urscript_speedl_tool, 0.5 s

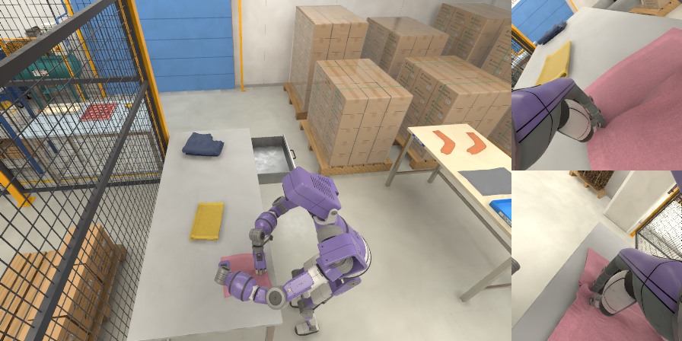R 42 1446 736, -1 100 -1, 13 -1 -99, 0, tips 15 42 122, 20 57 125, 5 56 124, -12 52 122. L -149 1446 712, 0 100 0, 13 0 -99, 0, tips 14 -53 119, 22 -55 124, 4 -53 123, -12 -51 121. Base. Camera 2262, 0 68 74, 100 -1 0

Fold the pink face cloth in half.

speedl(in_tool([-0.002, 0.001, -0.002, 0.00, 0.00, 0.00]), a=5) # right
rq_move(255) # right
set_thumb([0.000, 0.000, 0.000]) # right
set_index([0.000, 0.000, 0.000]) # right
set_middle([0.000, 0.000, 0.000]) # right
set_ring([0.000, 0.000, 0.000]) # right
speedl(in_tool([0.000, 0.000, -0.012, 0.00, 0.00, 0.00]), a=5) # left
rq_move(255) # left
set_thumb([-0.003, 0.031, 0.020]) # left
set_index([0.002, -0.018, 0.010]) # left
set_middle([-0.001, -0.008, 0.006]) # left
set_ring([0.000, -0.004, 0.000]) # left
set_base([0.000, 0.000, 0.000])
